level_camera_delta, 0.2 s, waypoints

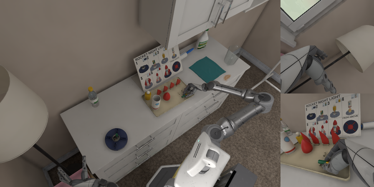R 383 1311 868, -59 71 -39, -54 0 84, 1, tips 16 37 134, 17 61 135, 7 47 79, -11 44 70. L -317 1013 254, -49 -5 87, 87 3 49, 104, tips 9 10 133, 25 -112 135, 7 -113 135, -11 -113 131. Base. Camera 1333, 2 83 56, 100 -2 0

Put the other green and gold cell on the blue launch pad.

R501487499500500500499t503526490i505477490m500500497r500500497 L500500500500500500500 B500500500
